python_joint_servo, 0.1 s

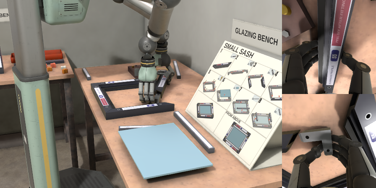R joints 80 66 -123 128 -58 -29 -82, 300 -314 22, 0 -2 -100, -68 -73 2, 15, tips 0 -19 144, 23 13 146, 0 14 146, -23 12 146. L joints 76 -16 -110 57 -68 -3 -55, 479 -143 18, 2 -1 -100, 76 -65 2, 49, tips 0 33 144, 23 -33 146, 0 -33 146, -23 -34 146. Torso joints 805. Base. Camera -388 -1460 548, 46 81 -35, 87 -50 -1
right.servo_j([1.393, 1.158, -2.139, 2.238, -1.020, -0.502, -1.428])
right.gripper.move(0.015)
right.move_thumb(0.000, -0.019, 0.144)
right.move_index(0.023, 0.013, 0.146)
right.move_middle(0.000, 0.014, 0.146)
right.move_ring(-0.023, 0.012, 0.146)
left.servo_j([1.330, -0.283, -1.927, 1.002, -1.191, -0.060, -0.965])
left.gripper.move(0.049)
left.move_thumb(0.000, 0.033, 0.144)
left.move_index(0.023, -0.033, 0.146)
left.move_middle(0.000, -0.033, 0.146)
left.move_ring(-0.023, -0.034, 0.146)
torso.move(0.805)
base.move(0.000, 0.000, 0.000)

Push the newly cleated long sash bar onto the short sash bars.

right.servo_j([1.394, 1.159, -2.139, 2.239, -1.020, -0.504, -1.427])
right.gripper.move(0.001)
right.move_thumb(0.000, 0.004, 0.133)
right.move_index(0.023, 0.000, 0.141)
right.move_middle(0.000, 0.000, 0.141)
right.move_ring(-0.023, 0.000, 0.141)
left.servo_j([1.329, -0.279, -1.925, 1.012, -1.185, -0.067, -0.961])
left.gripper.move(0.034)
left.move_thumb(0.000, 0.007, 0.137)
left.move_index(0.023, -0.017, 0.143)
left.move_middle(0.000, -0.018, 0.143)
left.move_ring(-0.023, -0.018, 0.143)
